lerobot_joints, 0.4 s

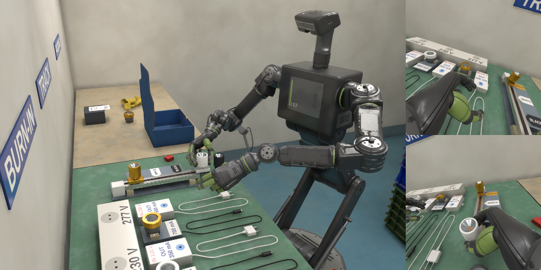R joints 20 33 -27 117 21 -61 84, 531 -123 81, 33 67 -66, 90 -44 0, 37, tips 16 21 124, 24 72 125, 6 74 125, -10 43 56, -22 42 51. L joints 73 37 -83 87 -131 31 -84, 636 49 125, 16 -75 -64, -98 -21 0, 55, tips 15 -12 124, 24 -82 126, 7 -82 126, -10 -41 66, -21 -39 60. Torso joints 438. Base. Camera 1221 819 714, -54 -74 -40, -81 59 0
{"right_j1.pos": 20.4, "right_j2.pos": 32.8, "right_j3.pos": -27.2, "right_j4.pos": 117.1, "right_j5.pos": 21.2, "right_j6.pos": -60.9, "right_j7.pos": 84.5, "right_grip.pos": 39, "right_thumb_x.pos": 15.8, "right_thumb_y.pos": 20.7, "right_thumb_z.pos": 124.4, "right_index_x.pos": 24.1, "right_index_y.pos": 72.3, "right_index_z.pos": 125.3, "right_middle_x.pos": 5.5, "right_middle_y.pos": 73.8, "right_middle_z.pos": 124.8, "right_ring_x.pos": -10.0, "right_ring_y.pos": 43.0, "right_ring_z.pos": 55.9, "right_little_x.pos": -22.1, "right_little_y.pos": 42.2, "right_little_z.pos": 50.7, "left_j1.pos": 73.2, "left_j2.pos": 36.8, "left_j3.pos": -82.6, "left_j4.pos": 87.2, "left_j5.pos": -130.7, "left_j6.pos": 31.5, "left_j7.pos": -84.4, "left_grip.pos": 57, "left_thumb_x.pos": 15.0, "left_thumb_y.pos": -11.9, "left_thumb_z.pos": 124.4, "left_index_x.pos": 23.6, "left_index_y.pos": -81.9, "left_index_z.pos": 125.9, "left_middle_x.pos": 6.6, "left_middle_y.pos": -81.8, "left_middle_z.pos": 125.5, "left_ring_x.pos": -9.8, "left_ring_y.pos": -40.7, "left_ring_z.pos": 65.8, "left_little_x.pos": -21.1, "left_little_y.pos": -38.6, "left_little_z.pos": 59.8, "t1.pos": 438.2, "forward.pos": 0.0, "left.pos": 0.0, "turn_left.pos": 0.0}

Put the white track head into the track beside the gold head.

{"right_j1.pos": 26.6, "right_j2.pos": 31.8, "right_j3.pos": -27.4, "right_j4.pos": 106.9, "right_j5.pos": 26.2, "right_j6.pos": -57.2, "right_j7.pos": 79.6, "right_grip.pos": 24, "right_thumb_x.pos": 16.8, "right_thumb_y.pos": 40.7, "right_thumb_z.pos": 119.4, "right_index_x.pos": 23.3, "right_index_y.pos": 63.5, "right_index_z.pos": 123.4, "right_middle_x.pos": 5.3, "right_middle_y.pos": 65.0, "right_middle_z.pos": 122.4, "right_ring_x.pos": -10.2, "right_ring_y.pos": 42.5, "right_ring_z.pos": 55.7, "right_little_x.pos": -21.6, "right_little_y.pos": 41.8, "right_little_z.pos": 51.0, "left_j1.pos": 73.2, "left_j2.pos": 36.8, "left_j3.pos": -82.6, "left_j4.pos": 87.2, "left_j5.pos": -130.7, "left_j6.pos": 31.5, "left_j7.pos": -84.4, "left_grip.pos": 57, "left_thumb_x.pos": 15.1, "left_thumb_y.pos": -12.1, "left_thumb_z.pos": 124.4, "left_index_x.pos": 23.6, "left_index_y.pos": -82.6, "left_index_z.pos": 125.9, "left_middle_x.pos": 6.5, "left_middle_y.pos": -82.8, "left_middle_z.pos": 125.5, "left_ring_x.pos": -9.8, "left_ring_y.pos": -40.7, "left_ring_z.pos": 65.8, "left_little_x.pos": -20.9, "left_little_y.pos": -38.6, "left_little_z.pos": 59.9, "t1.pos": 438.2, "forward.pos": -0.1, "left.pos": 0.0, "turn_left.pos": 0.0}
